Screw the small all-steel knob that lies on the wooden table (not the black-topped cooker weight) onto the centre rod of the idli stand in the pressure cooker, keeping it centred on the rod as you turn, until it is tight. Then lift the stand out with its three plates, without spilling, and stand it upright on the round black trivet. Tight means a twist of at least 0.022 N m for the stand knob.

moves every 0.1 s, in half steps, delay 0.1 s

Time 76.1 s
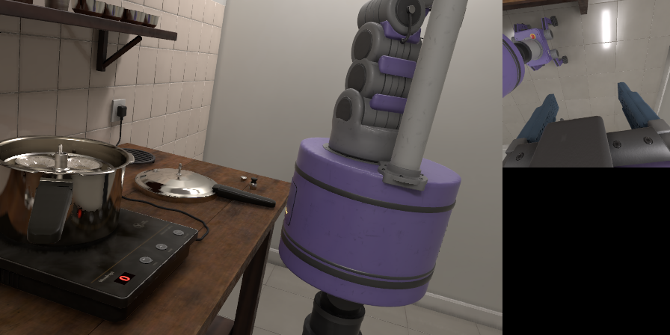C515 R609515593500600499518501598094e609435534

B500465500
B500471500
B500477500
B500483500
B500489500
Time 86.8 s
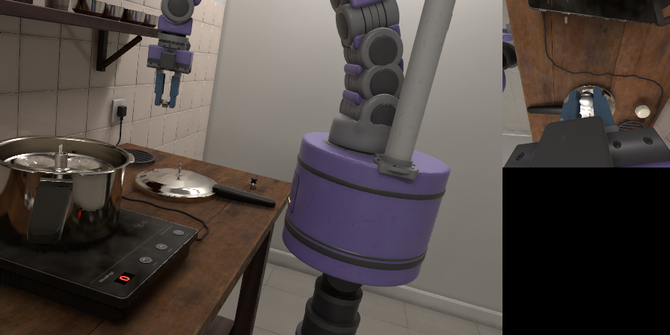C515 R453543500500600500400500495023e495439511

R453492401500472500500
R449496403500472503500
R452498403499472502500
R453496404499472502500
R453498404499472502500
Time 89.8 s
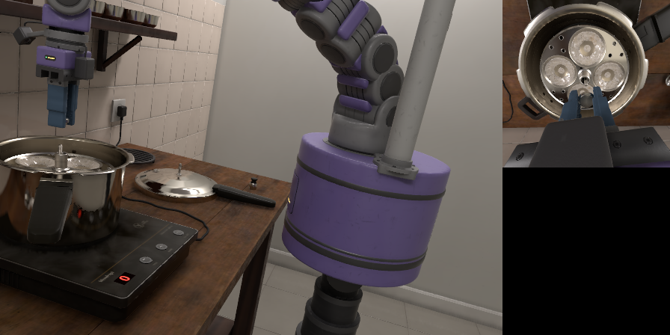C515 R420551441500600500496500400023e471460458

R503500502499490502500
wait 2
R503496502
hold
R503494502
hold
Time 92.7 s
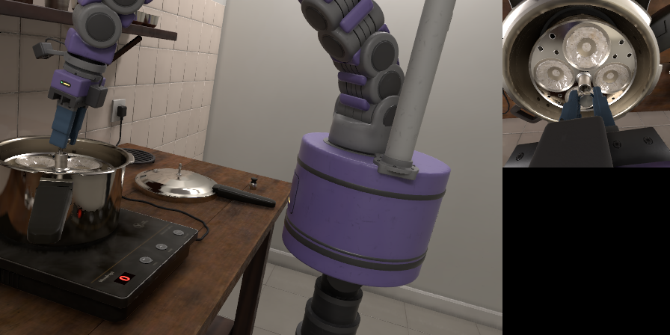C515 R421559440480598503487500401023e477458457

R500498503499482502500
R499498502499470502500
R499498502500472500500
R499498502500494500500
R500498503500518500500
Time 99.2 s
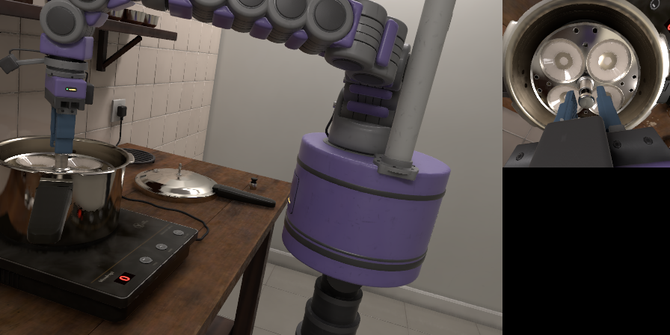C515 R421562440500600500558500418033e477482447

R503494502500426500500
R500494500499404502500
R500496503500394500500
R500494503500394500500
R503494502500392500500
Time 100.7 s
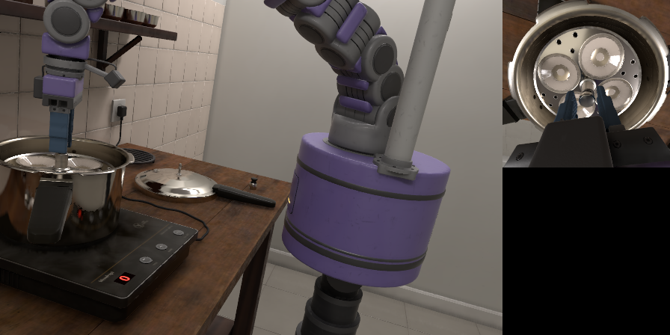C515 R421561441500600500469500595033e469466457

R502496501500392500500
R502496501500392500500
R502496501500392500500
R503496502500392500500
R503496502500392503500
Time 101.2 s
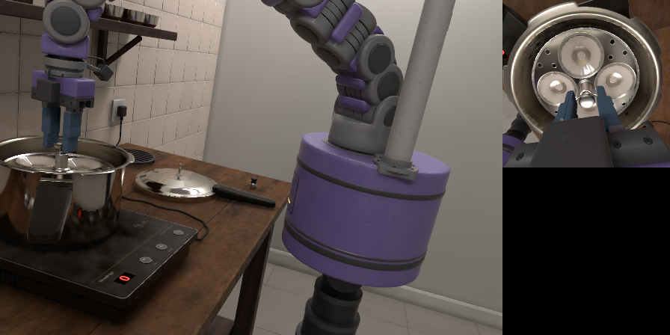C515 R420561440501600500403500523033e468466457

R502496501499392502500
R504496501500392500500
R503498502502392501500
R503496502502396501500
R504496501500414500500
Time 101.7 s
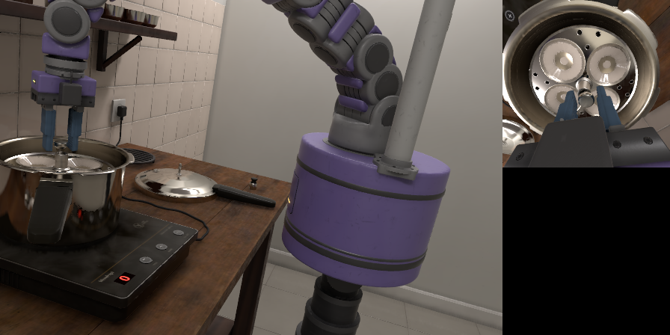C515 R420561441500600500429500430033e468465457

R503498502500438500500
R502498504500468500500
R503496502500490500500
hold
R502496501500500500467
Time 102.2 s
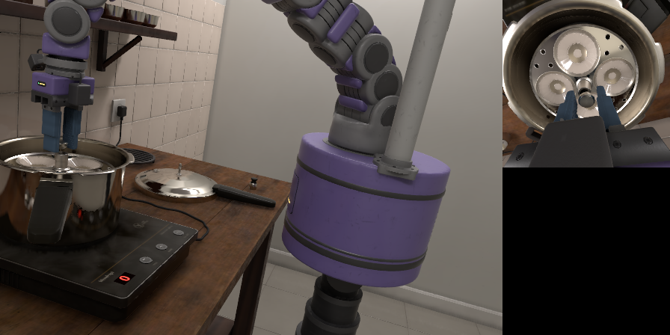C515 R421561441500600500461500408033e468465457

hold
hold
hold
R502496501500504500500
R502496501500524500500
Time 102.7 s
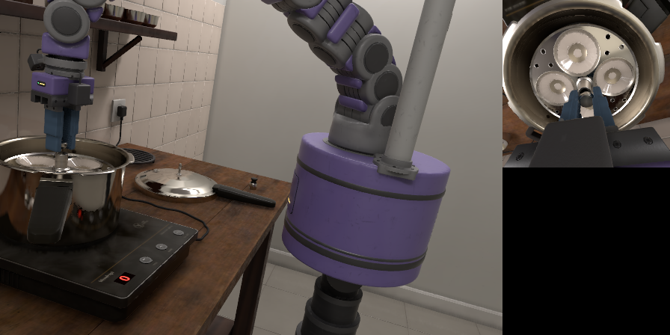C515 R420561441500600500460500408022e468465457

R502498501499548502500
R502498501499574502500
R502498501500596500500
R503498502498606499500
R503498502497608500500
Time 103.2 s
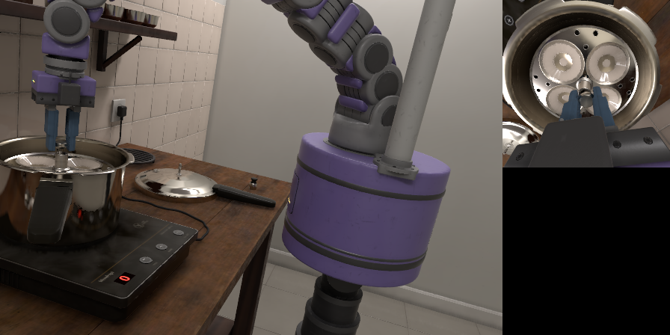C515 R420561441500600501413500450022e468465457

R503498502500608500500
R503498502500608500500e501514491
R503498502498608499500
R504498501500610500500
R503498502500608500500
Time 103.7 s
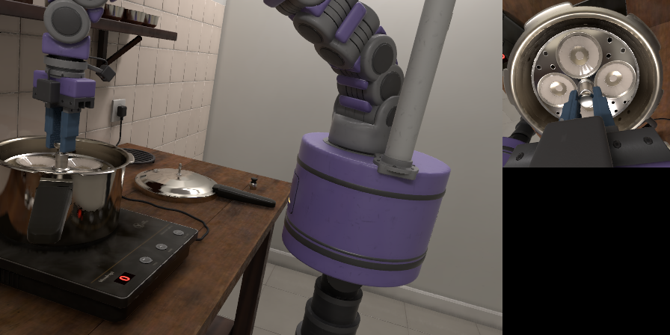C515 R421561441500600500412500547022e469466457

R500498503498608499500
R502498504498608499500
R503498502497608500500
R503498502497608500500
R502498501498608499500
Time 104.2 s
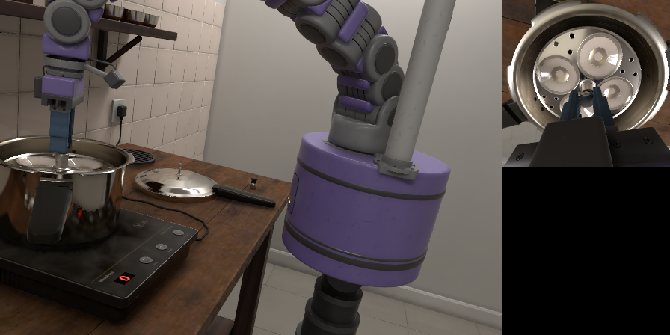C515 R421561441500600500494500600022e469466457

R502498501498608499500
R502498501499608502500e503516490
R503498502499608502500
R503498502499608502500
R502498504499608502500
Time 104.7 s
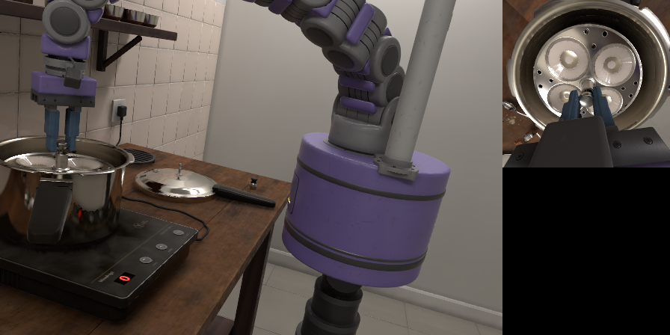C515 R421561440500600500582500558022e470468456

R502498504500608500500e509522484
R503498502500608500500
R503498502499608502500
R503498502499608502500e517538470
R503498502500604500500
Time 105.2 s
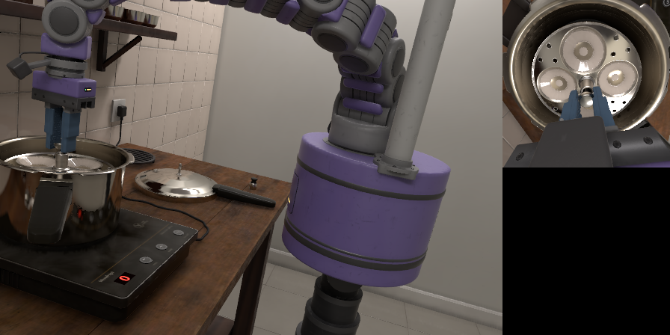C515 R421562440500600499592500461022e473472454

R503498502500584500500
R502498501500560500500
R503496502500532500500
hold
hold
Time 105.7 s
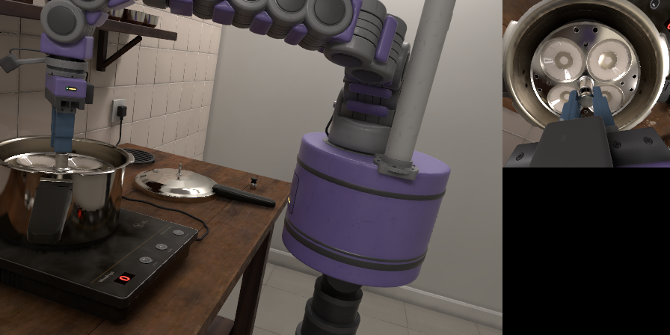C515 R420562441500600499555500417022e477480448

R503496502500500500500
R503496502500500500511
hold
hold
hold
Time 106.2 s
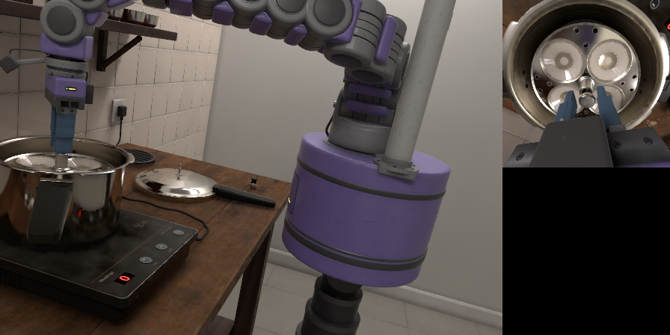C515 R420562441500600500555500417033e477480448

R503496500500496500500
R504496501500478500500
R503496502500454500500
R500496503502426501500
R502498504502406501500
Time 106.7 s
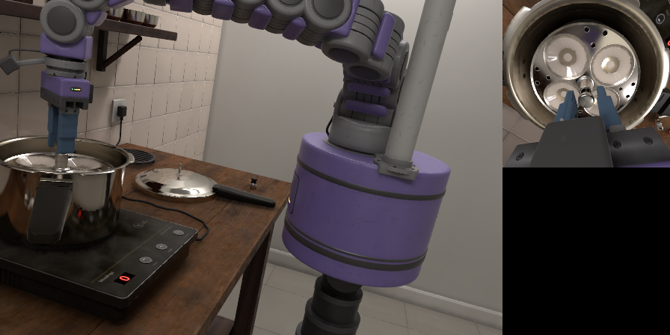C515 R420561440500600500574500433033e476478449

R503496502500396500500
R503494502498394499500
R503496502500394500500
R502496501499394502500
R504496501500394500500
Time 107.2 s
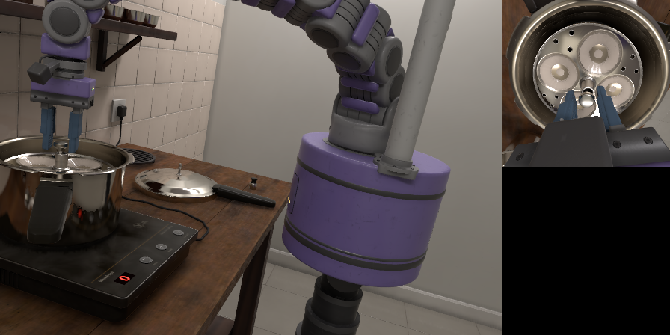C515 R420562440500600500597500525033e471470455

R502496501500394500500
R502496501500394500500
R503496500500394500500
R502496501500394500500
R502496501500394500500
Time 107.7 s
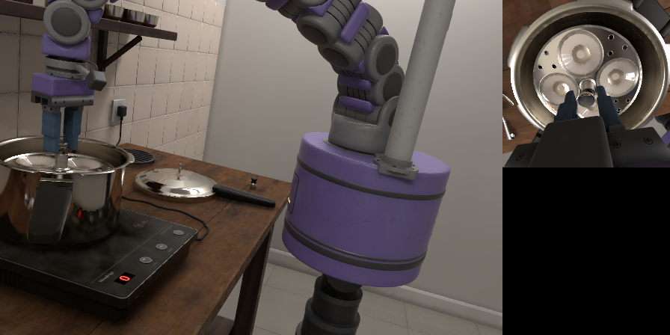C515 R421562440500600500531500595033e469467456

R503496502500394500500
R503496500500394500500
R502496501500394500500
R502496501500394500500
R503496502500394500500
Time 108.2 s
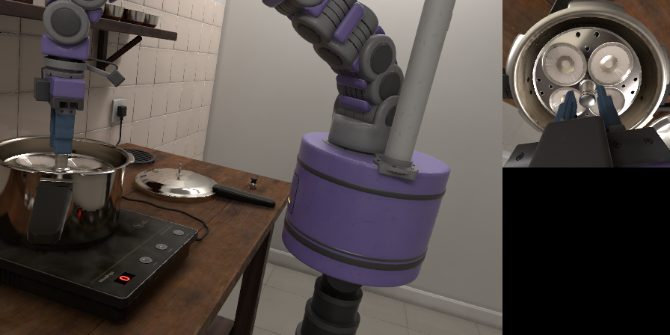C515 R421562441500600500437500578033e468466457

R503496502499396502500
R502496501499416502500
R503496502502440501500
R503496502500468500500
R503496500500490500500
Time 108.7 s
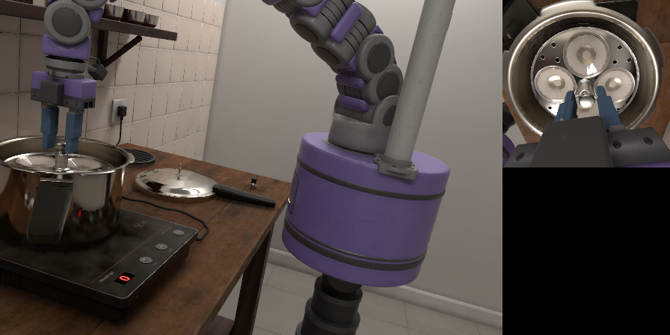C515 R421562441500600500401500513033e468465457

hold
R504496501500500500467
R503496502
hold
hold
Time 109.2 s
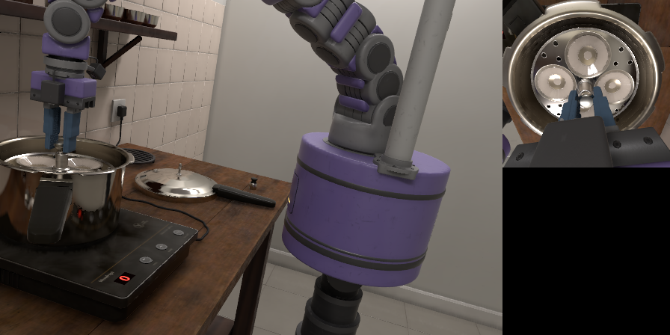C515 R421562441500600500401500511023e468465457

R503498502500504500500
R503498502500522500500
R503498502500546500500
R503498502500574500500
R503498502498596499500
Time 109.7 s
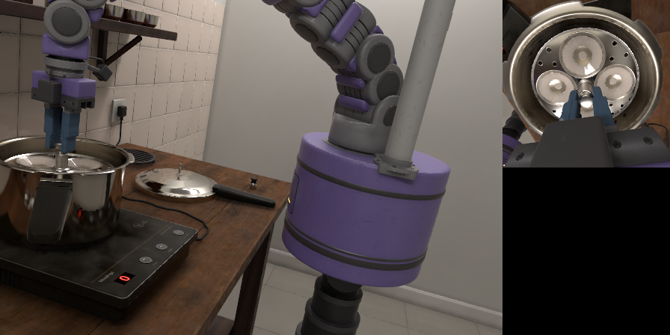C515 R421562441500600500406500535022e468465457

R503498502498606499500e502516494
R503498502498608499500
R504498501500608500500
R502498504498604499500
R502498504498584499500
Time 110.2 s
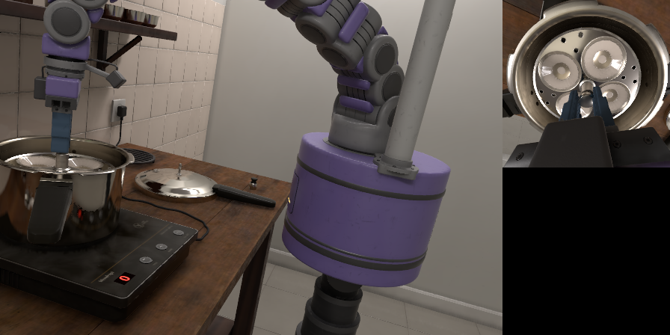C515 R421562440500600501478500598022e469467457

R503498502500564500500
R502498501500544500500
R502498501497530500500
R502498501499526502500
R502498501500526500500
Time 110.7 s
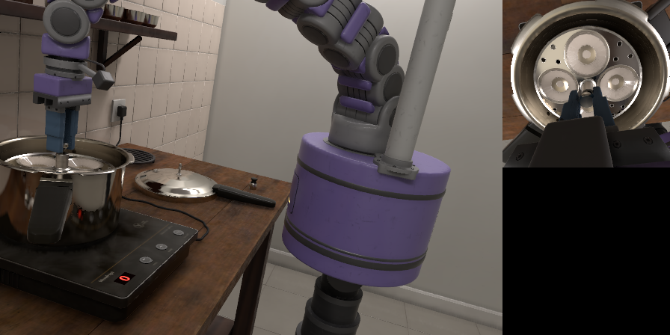C515 R421562441500600500526500597022e469467457

R502498501500524500500
R503498502499524502500
R503498502499526502500
R503498502498526499500
R502498501498526499500
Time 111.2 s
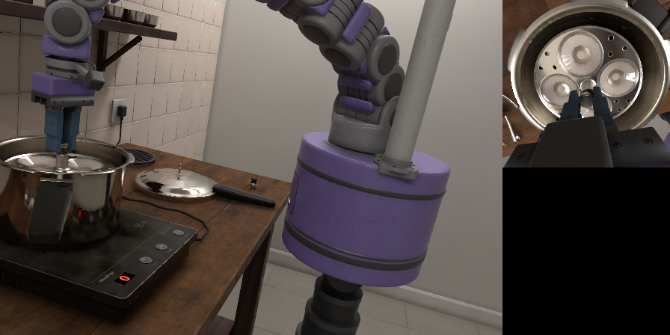C515 R421562441500600500547500588022e470467457

R502498501500524500500
R503498502500516500500
hold
hold
R502498501500502500513
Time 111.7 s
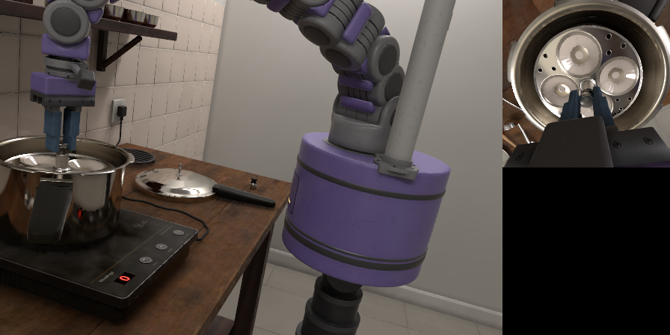C515 R421562441500600500559500581022e470468456

hold
hold
R503496502
R503496502500500503500
R502496504504500505500
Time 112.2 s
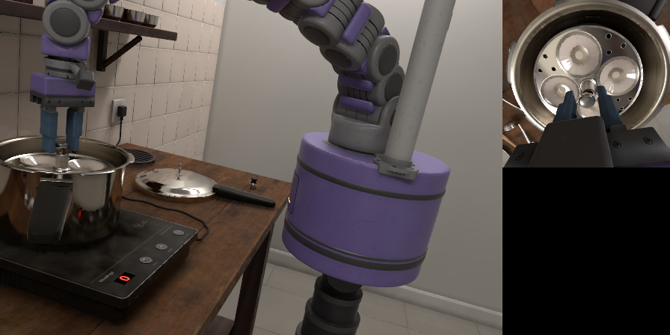C515 R421562440500600500559500581035e469468456

R502494504507500510500
R502494501513500519500
R500494503517500525500
R502496501518500526500
R499496502517500525500
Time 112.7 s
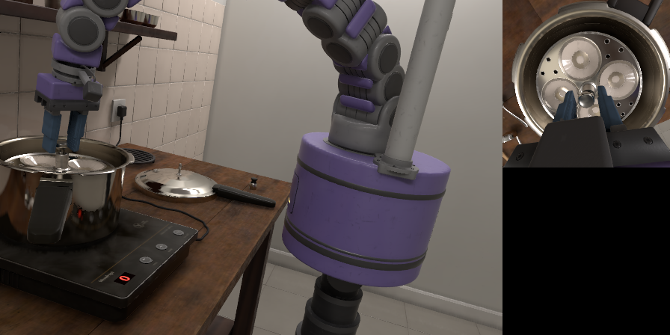C515 R420562441485598511559500581035e474464453

R502496501517500525500
R500494503518500526500
R502494501518500526500
R502496501517500525500
R503498502515502521500
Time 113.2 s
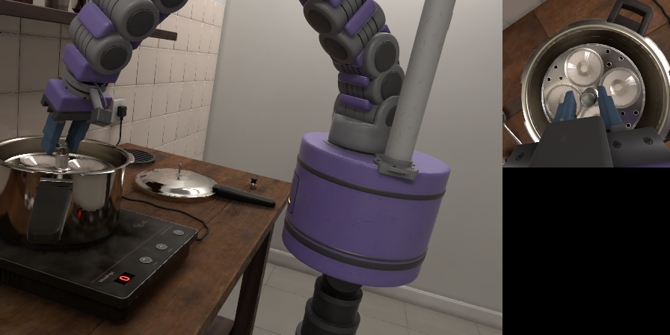C515 R420561441463589527559500581035e482462443

R502496501509500514500
R502496501505500506500
hold
hold
R502498501500500500465
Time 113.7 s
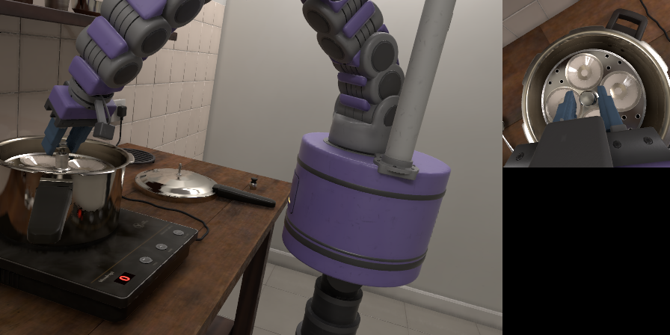C515 R420561441455583534560500580035e486464436

hold
hold
hold
hold
hold
